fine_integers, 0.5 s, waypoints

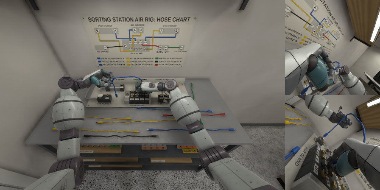R 758 18 69, 47 48 -74, -5 85 52, 0, tips 20 56 150, 33 63 153, 7 67 153. L 651 176 241, -33 -92 -21, -91 37 -21, 0, tips 24 -47 134, 28 -65 136, 9 -56 78. Base. Head 0 45. Camera 120 -1 663, 71 0 -71, 0 -100 0
75756,1838,6896,1210,25527,7352,0,2007,5618,14989,3305,6315,15304,742,6750,15311,65109,17596,24138,9224,-16628,10225,0,2405,-4667,13364,2776,-6466,13570,894,-5562,7835,0,0,0,-10,7846

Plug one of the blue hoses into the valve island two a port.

75702,2187,7684,1138,25624,7325,2873,2160,3176,15356,3356,8367,15456,951,8206,15440,65184,17677,24095,9213,-16617,10234,0,2804,-6909,12007,3286,-4346,12019,893,-5546,7898,1,19,12,-3,7845
